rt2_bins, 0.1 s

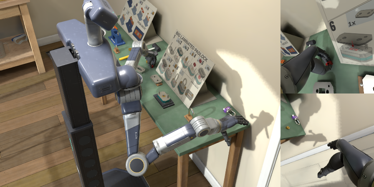R 496 -433 183, 50 -29 -82, 84 39 37, 96, tips 15 -12 123, 21 106 124, 4 106 125, -13 107 122, -28 104 102. L 500 434 18, 0 0 -100, -84 -54 0, 9, tips 16 -34 124, 24 -59 125, 7 -58 126, -10 -40 59, -21 -40 54. Base. Camera -299 -1254 1346, 30 71 -64, 90 -42 -5

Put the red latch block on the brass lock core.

0 128 128 128 128 128 128 0 128 128 128 128 128 128 128 128 128 128 128 128 128 128 128 126 126 135 128 128 128 255 128 128 128 128 128 128 128 128 128 128 128 128 128 128 128 128 128 128
